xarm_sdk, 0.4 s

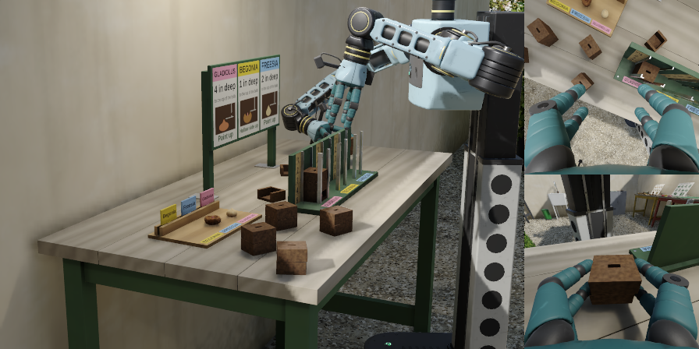R 290 -195 67, -74 61 -28, 64 77 0, 51, tips 19 -30 130, 19 36 132, -19 33 131, -19 -34 131. L 353 370 238, 26 0 -97, 0 -100 0, 69, tips 19 43 132, 19 -43 131, -19 -43 131, -19 43 131. Base. Camera 473 1998 498, 3 -97 -24, -100 -3 0
right.set_servo_cartesian([290.1, -194.6, 66.5, 179.7, -73.7, 140.8])
right.set_gripper_position(385)
right.move_thumb(18.6, -30.4, 130.5)
right.move_index(18.6, 36.4, 131.9)
right.move_middle(-18.6, 33.4, 131.4)
right.move_ring(-18.6, -33.9, 131.3)
left.set_servo_cartesian([353.3, 369.9, 237.8, -179.8, -14.8, 0.2])
left.set_gripper_position(527)
left.move_thumb(19.0, 42.8, 131.8)
left.move_index(18.6, -42.7, 131.2)
left.move_middle(-18.6, -42.8, 131.5)
left.move_ring(-18.6, 42.8, 131.5)
base.move(0.0, 0.0, 0.0)

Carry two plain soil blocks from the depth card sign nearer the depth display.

right.set_servo_cartesian([220.3, -182.5, 40.8, 179.5, -73.6, 159.0])
right.set_gripper_position(271)
right.move_thumb(18.6, -20.4, 128.4)
right.move_index(18.6, 20.2, 129.6)
right.move_middle(-18.6, 19.5, 129.4)
right.move_ring(-18.6, -20.2, 129.3)
left.set_servo_cartesian([353.3, 370.3, 237.7, -179.8, -14.8, 0.2])
left.set_gripper_position(532)
left.move_thumb(18.9, 42.9, 131.8)
left.move_index(18.6, -43.2, 131.2)
left.move_middle(-18.6, -42.5, 131.5)
left.move_ring(-18.6, 42.5, 131.5)
